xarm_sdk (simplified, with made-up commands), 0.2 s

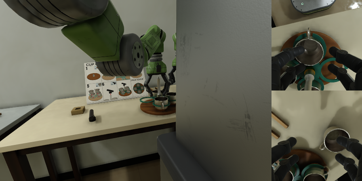R 521 -244 912, 0 0 -100, -72 -69 0, 71, tips 19 -44 146, 18 44 147, -18 44 147, -18 -44 147. L 394 -43 905, 0 -1 -100, 27 96 -1, 43, tips 18 29 147, 18 -30 147, -18 -30 147, -18 30 147. Base. Camera -164 175 1080, 95 -19 -26, -22 -97 -8
right.set_servo_cartesian([520.5, -243.9, 912.2, -179.9, 0.1, -46.4])
right.set_gripper_position(481)
right.move_thumb(18.8, -43.6, 146.5)
right.move_index(18.4, 43.8, 146.6)
right.move_middle(-18.4, 43.8, 146.9)
right.move_ring(-18.4, -43.6, 146.7)
left.set_servo_cartesian([393.8, -42.7, 904.7, -179.7, 0.2, 164.6])
left.set_gripper_position(289)
left.move_thumb(18.4, 29.1, 146.6)
left.move_index(18.4, -29.7, 146.7)
left.move_middle(-18.4, -29.6, 146.5)
left.move_ring(-18.4, 29.9, 147.0)
base.move(0.0, 0.0, 0.0)

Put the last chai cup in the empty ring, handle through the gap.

right.set_servo_cartesian([515.8, -252.0, 914.4, -179.9, 0.2, -68.7])
right.set_gripper_position(485)
right.move_thumb(18.8, -43.8, 146.5)
right.move_index(18.4, 43.7, 146.6)
right.move_middle(-18.4, 43.5, 146.9)
right.move_ring(-18.4, -43.9, 146.8)
left.set_servo_cartesian([402.6, 2.5, 910.3, -179.8, 0.0, 164.6])
left.set_gripper_position(288)
left.move_thumb(18.4, 28.2, 146.5)
left.move_index(18.4, -28.6, 146.6)
left.move_middle(-18.4, -28.5, 146.5)
left.move_ring(-18.4, 27.8, 146.9)
base.move(-0.1, 0.2, 0.0)
